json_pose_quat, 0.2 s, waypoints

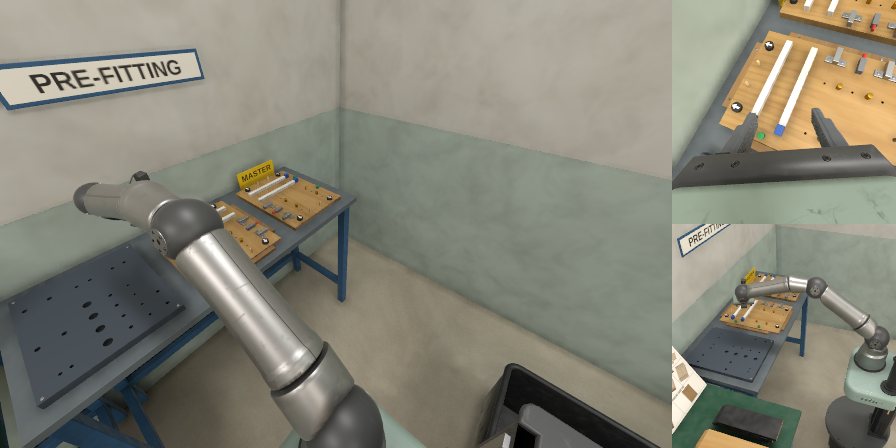R 783 -75 117, 32 -57 -76, -89 -46 -3, 70. Base. Camera -14 84 609, 49 -60 -63, -78 -63 0
{"arm": {"position": [0.783, -0.075, 0.117], "rotation": [0.170, 0.798, -0.491, 0.305], "gripper": 0.070}, "base": [0.000, 0.000, 0.000]}

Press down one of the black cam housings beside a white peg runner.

{"arm": {"position": [0.724, -0.076, 0.137], "rotation": [0.219, 0.725, -0.597, 0.266]}}
